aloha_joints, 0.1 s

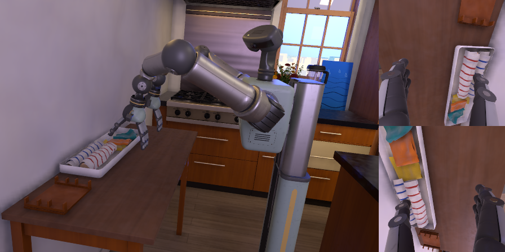R joints 123 24 -115 100 -71 16 -16, 582 -118 181, 20 0 -98, -98 0 -20, 126, tips 0 -76 145, 23 74 147, 0 74 147, -23 74 147. L joints 122 28 -115 102 -71 14 -18, 580 140 179, 22 -1 -98, 98 -1 22, 126, tips 0 75 145, 23 -74 147, 0 -74 147, -23 -74 147. Torso joints 692. Base. Camera 214 1160 545, 11 -96 -27, -99 -14 8
[2.136, 0.490, -2.002, 1.784, -1.242, 0.240, -0.309, 1.00, 0.000, 0.075, 0.145, 0.023, -0.074, 0.147, 0.000, -0.074, 0.147, -0.023, -0.074, 0.147, 2.141, 0.419, -2.010, 1.740, -1.238, 0.275, -0.274, 1.00, 0.000, -0.076, 0.145, 0.023, 0.074, 0.147, 0.000, 0.074, 0.147, -0.023, 0.074, 0.147, 0.692, 0.000, 0.000, 0.000]

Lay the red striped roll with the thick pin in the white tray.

[2.178, 0.517, -2.022, 1.870, -1.230, 0.261, -0.258, 1.00, 0.000, 0.075, 0.145, 0.023, -0.074, 0.147, 0.000, -0.074, 0.147, -0.023, -0.074, 0.147, 2.158, 0.468, -1.997, 1.823, -1.257, 0.290, -0.244, 1.00, 0.000, -0.076, 0.145, 0.023, 0.074, 0.146, 0.000, 0.074, 0.146, -0.023, 0.074, 0.146, 0.692, 0.000, 0.000, 0.000]
